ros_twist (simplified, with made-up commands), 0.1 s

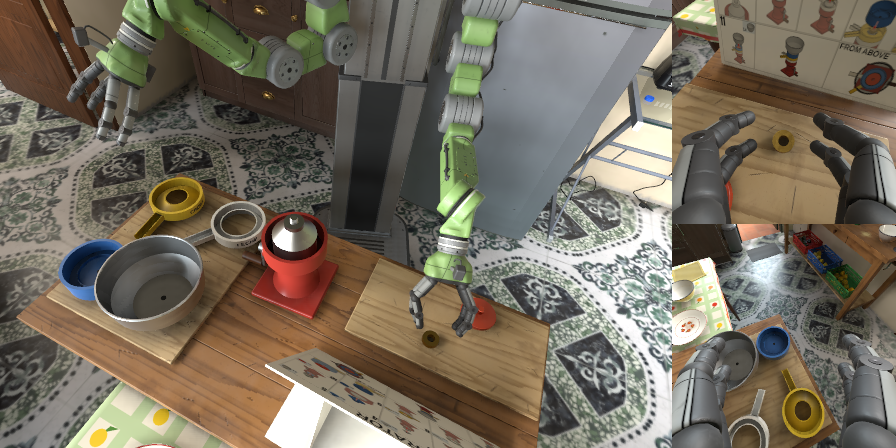R 463 -568 360, 51 -49 -71, -70 -72 0, 126, tips 18 -74 147, 18 74 147, -18 74 147, -18 -74 147. L 675 130 82, 71 -7 -70, -9 -100 0, 64, tips 18 40 146, 18 -40 147, -18 -40 146, -18 40 146. Base. Camera 1051 -93 807, -65 -1 -76, -8 100 5

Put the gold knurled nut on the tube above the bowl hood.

right_twist: {linear: {x: 0.003, y: 0.000, z: -0.001}, angular: {x: 0.00, y: 0.00, z: 0.00}}
right_gripper: {position: 0.126}
right_thumb: {thumb_x: 0.000, thumb_y: 0.000, thumb_z: 0.000}
right_index: {index_x: 0.000, index_y: 0.000, index_z: 0.000}
right_middle: {middle_x: 0.000, middle_y: 0.000, middle_z: 0.000}
right_ring: {ring_x: 0.000, ring_y: 0.000, ring_z: 0.000}
left_twist: {linear: {x: 0.024, y: -0.001, z: -0.074}, angular: {x: 0.00, y: 0.00, z: 0.00}}
left_gripper: {position: 0.060}
left_thumb: {thumb_x: 0.000, thumb_y: -0.033, thumb_z: 0.002}
left_index: {index_x: 0.000, index_y: 0.043, index_z: -0.005}
left_middle: {middle_x: 0.000, middle_y: 0.051, middle_z: 0.001}
left_ring: {ring_x: 0.000, ring_y: -0.051, ring_z: 0.001}
cmd_vel: {linear: {x: 0.000, y: 0.000}, angular: {z: 0.00}}
